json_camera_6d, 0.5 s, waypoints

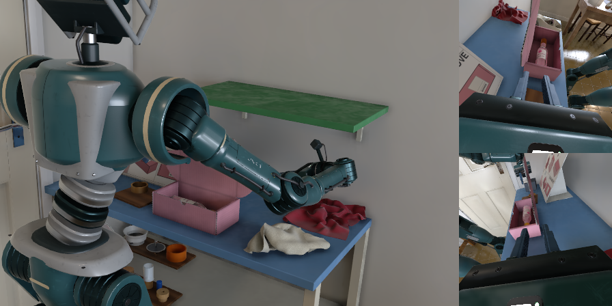R 152 74 1530, -80 12 58, 54 -25 80, 28. L -277 15 1754, 71 65 -25, -52 26 -81, 28. Base. Camera 726, 5 -95 -31
{"right": {"position": [0.152, 0.074, 1.530], "rotation": [-0.237, -0.962, -0.137, 0.544, -0.248, 0.802], "gripper": 0.028}, "left": {"position": [-0.277, 0.015, 1.754], "rotation": [0.466, -0.711, -0.527, -0.523, 0.259, -0.812], "gripper": 0.028}, "base": [0.000, 0.000, 0.000]}

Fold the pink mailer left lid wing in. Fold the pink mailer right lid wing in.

{"right": {"position": [0.126, 0.083, 1.559], "rotation": [-0.237, -0.962, -0.137, 0.543, -0.248, 0.802], "gripper": 0.028}, "left": {"position": [-0.265, -0.006, 1.786], "rotation": [0.324, -0.826, -0.462, -0.535, 0.243, -0.810], "gripper": 0.028}, "base": [0.000, 0.000, 0.000]}
